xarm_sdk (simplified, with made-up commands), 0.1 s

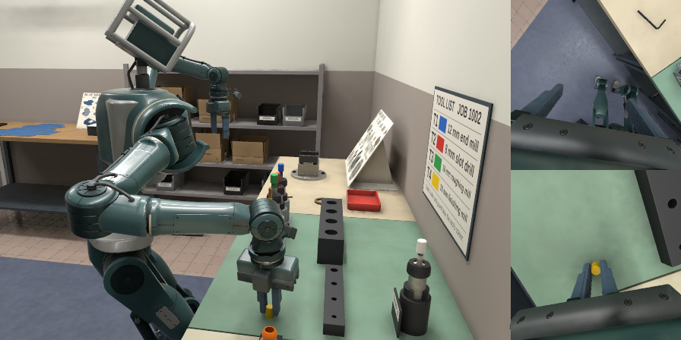R 151 -544 22, 12 12 -98, 70 -72 0, 15. L 341 240 231, 0 0 -100, 0 -100 0, 110. Base. Camera -183 -1179 512, 41 87 -27, 90 -43 0
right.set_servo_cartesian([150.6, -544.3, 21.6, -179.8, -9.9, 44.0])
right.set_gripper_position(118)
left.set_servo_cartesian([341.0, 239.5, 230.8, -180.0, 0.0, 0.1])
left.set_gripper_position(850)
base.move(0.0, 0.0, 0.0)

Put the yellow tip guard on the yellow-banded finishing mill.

right.set_servo_cartesian([151.6, -543.1, 26.5, -179.8, -9.9, 44.3])
right.set_gripper_position(3)
base.move(0.1, 0.0, 0.0)
